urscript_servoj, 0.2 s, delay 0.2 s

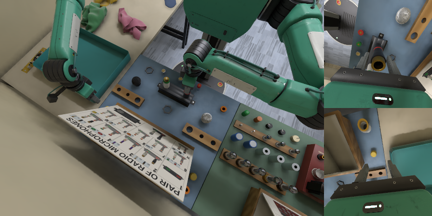R joints 104 36 -112 71 -75 81 -148, 725 -295 149, 1 -1 -100, 0 -100 1, 58. L joints 95 28 -92 120 93 -89 -168, 446 54 149, 0 1 -100, 98 19 0, 53. Torso joints 580. Base. Camera 766 138 745, -26 -21 -94, -53 84 -4
servoj([1.8156, 0.6266, -1.9571, 1.2420, -1.3176, 1.4055, -2.5822]) # right
rq_move(121) # right
servoj([1.6551, 0.4964, -1.6036, 2.0966, 1.6315, -1.5495, -2.9259]) # left
rq_move(131) # left
set_torso([0.580])
set_base([0.000, 0.000, 0.0000])

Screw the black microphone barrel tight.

servoj([1.6540, 0.4984, -1.6037, 2.1005, 1.6255, -1.5466, -2.7143]) # left
set_base([0.000, 0.000, 0.0002])
